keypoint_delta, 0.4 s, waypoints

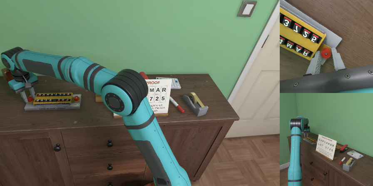R -486 705 737, 0 100 0, -59 0 -81, 28. Camera 745, 6 64 76, 100 -9 0

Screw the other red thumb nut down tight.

R499502500477501511527501492
